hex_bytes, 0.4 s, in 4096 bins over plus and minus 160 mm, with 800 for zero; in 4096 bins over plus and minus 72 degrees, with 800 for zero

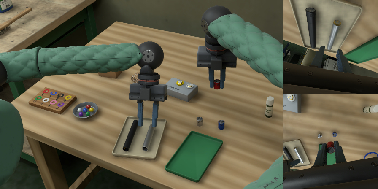R 151 738 1013, 0 100 0, 98 0 -20, 19. L -71 830 965, -12 87 -48, 97 -1 -25, 33. Camera 900, -6 60 80, 99 11 0

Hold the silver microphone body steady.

7FF801800800800800E0A74A803A0B800800800B44
